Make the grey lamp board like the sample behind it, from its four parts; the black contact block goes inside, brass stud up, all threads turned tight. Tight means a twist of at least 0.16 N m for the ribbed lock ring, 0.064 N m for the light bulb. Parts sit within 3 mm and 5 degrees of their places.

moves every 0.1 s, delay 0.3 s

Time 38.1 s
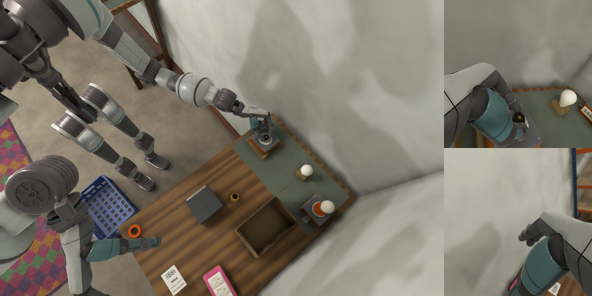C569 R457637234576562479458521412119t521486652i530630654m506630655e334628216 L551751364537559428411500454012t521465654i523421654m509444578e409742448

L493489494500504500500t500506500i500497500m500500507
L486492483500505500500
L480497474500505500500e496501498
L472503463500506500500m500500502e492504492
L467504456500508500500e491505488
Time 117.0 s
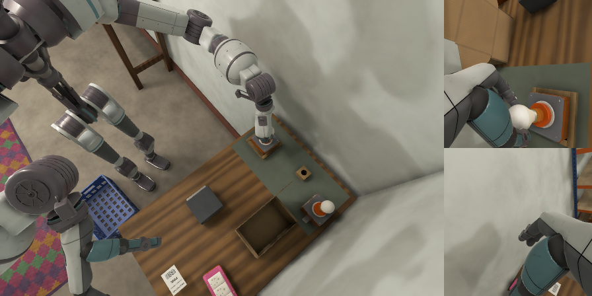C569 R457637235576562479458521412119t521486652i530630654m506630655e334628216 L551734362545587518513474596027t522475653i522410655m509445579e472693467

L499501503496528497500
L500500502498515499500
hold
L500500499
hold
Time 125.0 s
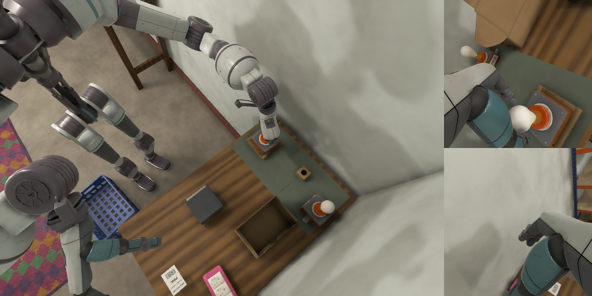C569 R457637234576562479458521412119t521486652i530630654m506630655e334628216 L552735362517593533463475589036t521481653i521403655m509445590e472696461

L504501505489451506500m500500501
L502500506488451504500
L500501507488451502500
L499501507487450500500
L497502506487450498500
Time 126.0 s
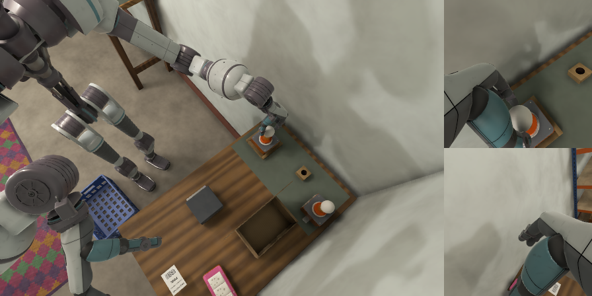C569 R457637235576562479458521412119t521486652i530630654m506630655e334628216 L552735364490594468417474450036t521481653i521403655m509446593e458717443

L497502499498481496500
L499502500500493499500
hold
hold
L500500499501501500500t500499500i500503500
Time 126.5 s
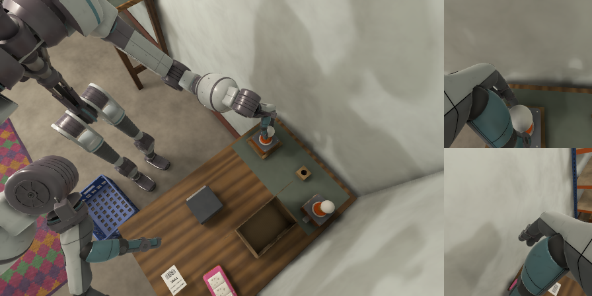C569 R457637234576562479458521412119t521486652i530630654m506630655e334628216 L551735364522589461455474415036t521481653i521403655m509446593e447727430

L500500499501502500500t500495500i501506500
L501500499501505501500i501506500
L501500500501509502500t500495500i501507500
L503500500502517504500t500496500i501507500
L504500500504526506500t500500499i500503500
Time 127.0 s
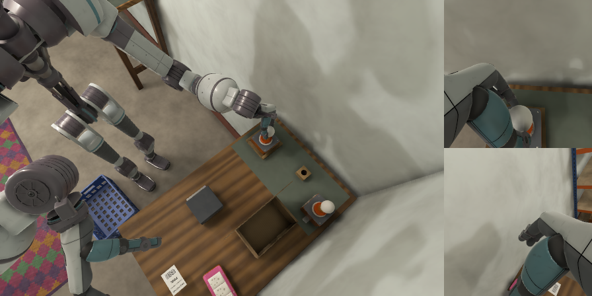C569 R457637235576562479458521412119t521486652i530630654m506630655e334628216 L551735364522590462455475414033t521480653i521406655m509446593e447727430

L505499499507537507500t500495499i500506498m500500499
L505500497509546508500t501490498i501510497m500501496
L505500496511550507500t501487498i502513497
L504499495512551505500m500500496
L503499494513550503500m500500496
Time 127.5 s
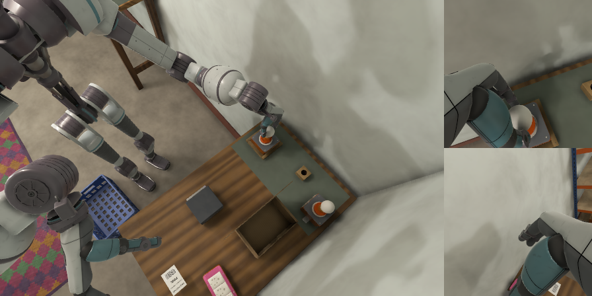C569 R457637235576562479458521412119t521486652i530630654m506630655e334628216 L552735364499594465427476436028t521477653i522410655m509446593e453722437

L501499493513550501500m500500496
L499499494512550498500m500500496
L497500494512551496500t501487498m500500496
L495500496511551494500e512481519
L494500496509550492500m500500496
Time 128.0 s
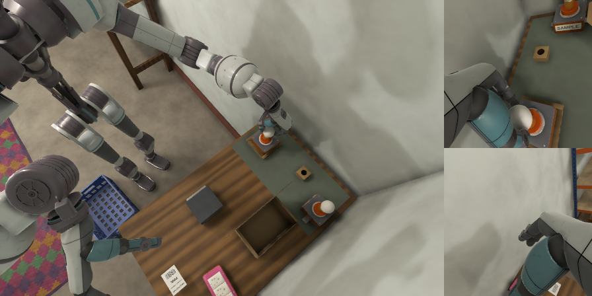C569 R457637235576562479458521412119t521486652i530630654m506630655e334628216 L553735362475597505404475514026t521476653i522412654m509446586e467708446

L494501498507550491500
L493500500505551490500
L493501502503551489500m500498498
L494501503501550489500
L495501504499548490500e499482532
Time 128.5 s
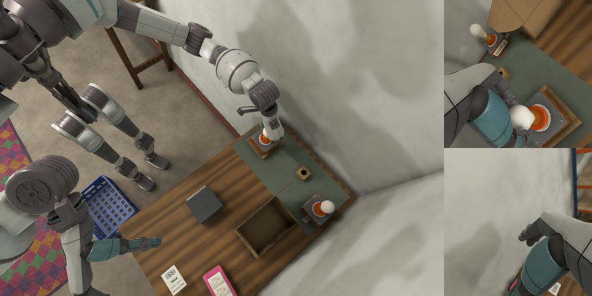C569 R457637234576562479458521412119t521486652i530630654m506630655e334628216 L552735361514593535456474586026t521476653i522412654m509446580e472699456

L496501505498546491500e501480530
L497501506497541493500
L498501505497536495500
L500500504497529497500
L500500503497522498500
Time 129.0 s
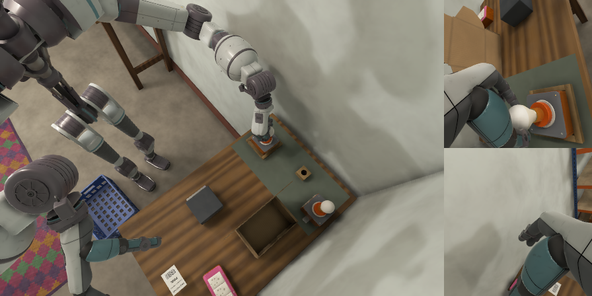C569 R457637235576562479458521412119t521486652i530630654m506630655e334628216 L550736362552585505534473590027t521476653i522412654m509444579e472690472

L500500501498513499500
hold
L499499500500501500500
hold
L500500500
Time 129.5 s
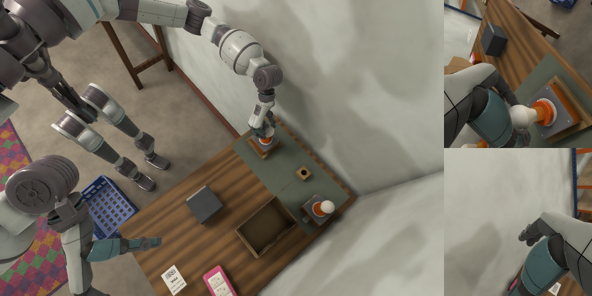C569 R457637235576562479458521412119t521486652i530630654m506630655e334628216 L550736363553582480566474570027t522476653i522412654m509444579e472688476

hold
L500500500500502500500
L500499500501507501500
L500499501503510503500
L501499500505510505500
L501499500505508505500
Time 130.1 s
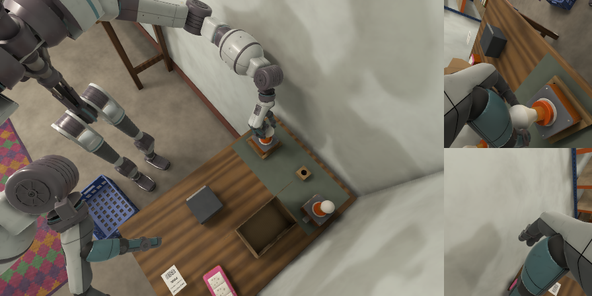C569 R457637235576562479458521412119t521486652i530630654m506630655e334628216 L550736363553582479568474569027t522475653i522412654m509444579e472688476

L500499499503505503500t500487498i502513498
hold
hold
hold
L499500500500501500500t499491499i501509498
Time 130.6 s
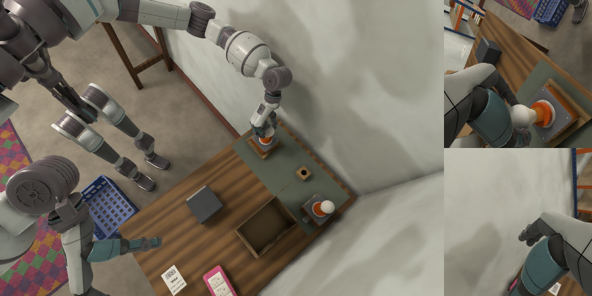C569 R457637234575562479458521412119t521486652i530630654m506630655e334628216 L551736363545586478578474557027t523475653i522411655m509444579e476686470

Lt500498500i500502500
L499500501t500501500i500499500
hold
L500500500499500500500t500501500i500499500
L500499500i500499500
L499498501t500503500i499496500
L498497500t499507500i499491500m500501505
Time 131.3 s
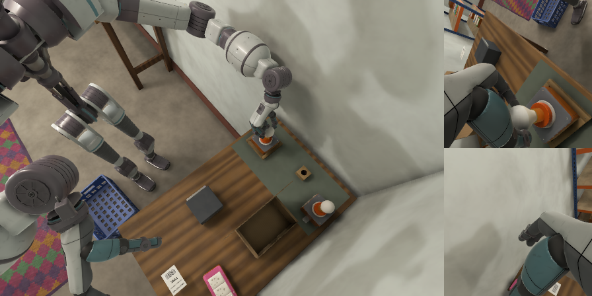C569 R457637234576562479458521412119t521486652i530630654m506630655e334628216 L550736363545586477578474557030t523477653i522410655m509444579e476686470

L497492498501500500500t499510500i500489500m500500507
L496486496501499501500t499511500i500488500m500500507
L488479492500493502500t499511500i500489500m500500508
L479478488499488502500t499512500i500489500m500501506
L471482484497483503500t499512500i500489499m500501506
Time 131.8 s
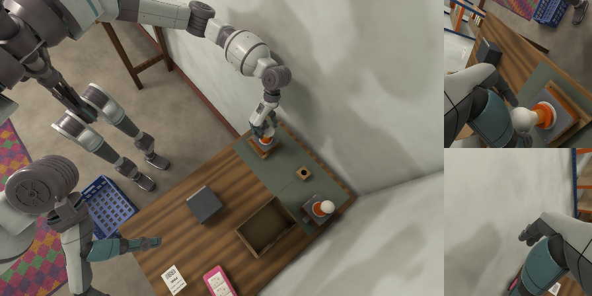C569 R457637235576562479458521412119t521486652i530630654m506630655e334628216 L549734363545586477578474557040t522484653i521402655m509445583e476685470

L467488482496479504500t500510500i500491499
L466493481495477504500t500505500i500494500
L467495481495477503500t500501500
L467497482495477503500
L468499483494477502500
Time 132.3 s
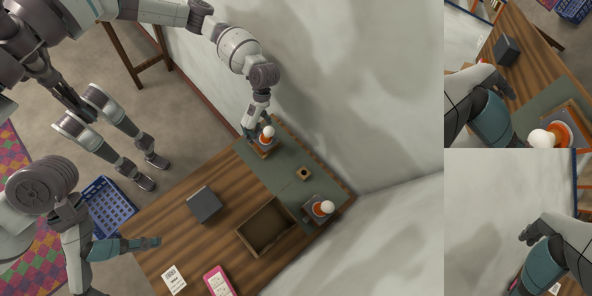C569 R457637234576562479458521412119t521486652i530630654m506630655e334628216 L540725357546588485565479573063t521500653i521386655m509446592e474686474

L468500483494477502500
L467500483495478501500
L468500482495478501500
L470501483494478500500
L476501486495482500500
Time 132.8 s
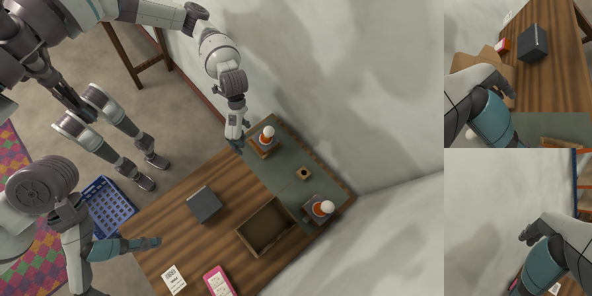C569 R457637235576562479458521412119t521486652i530630654m506630655e334628216 L520723347545589498525490596068t521503653i521382655m509446593e468693476

L483500491497487500500
L491500496
hold
L500501500500500500500
hold
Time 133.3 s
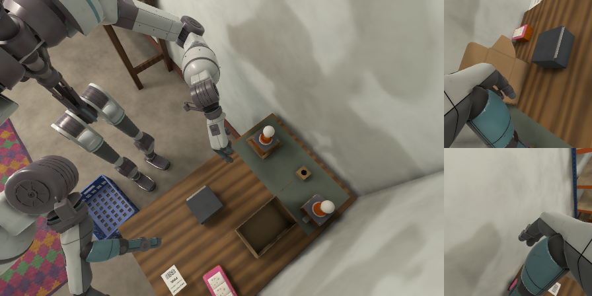C569 R457637234576562479458521412119t521486652i530630654m506630655e334628216 L506723340544590505490499599068t521503653i521382655m509446593e461705470

hold
hold
hold
hold
hold
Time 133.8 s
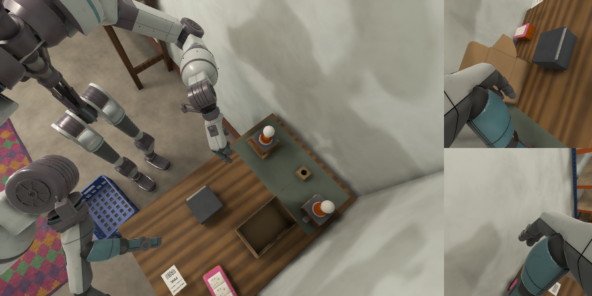C569 R457637235576562479458521412119t521486652i530630654m506630655e334628216 L505723340544590506488499599068t521503653i521382655m509446593e461705469

hold
hold
hold
hold
hold
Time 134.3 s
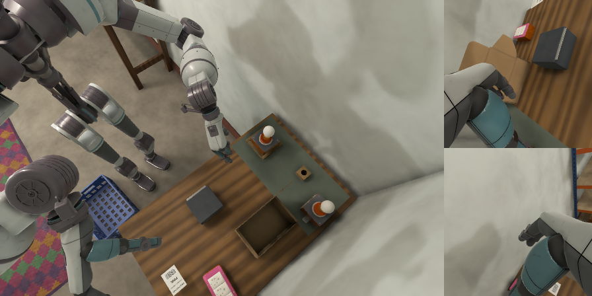C569 R457637235576562479458521412119t521486652i530630654m506630655e334628216 L505723340544590506489499599068t521503653i521382655m509446593e461705469

done
